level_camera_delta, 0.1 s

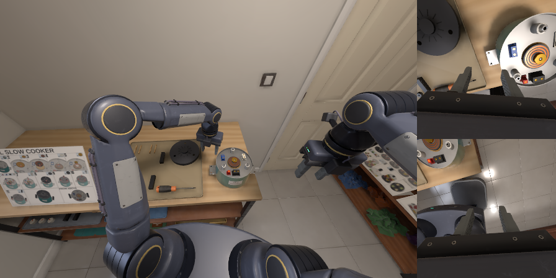R 295 370 200, 0 100 0, 99 0 -11, 48. L 5 542 423, 0 100 0, 95 0 -32, 57. Base. Camera 1592, 0 74 68, 100 0 0

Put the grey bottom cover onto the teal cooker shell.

L459508532501520500500 B500500500
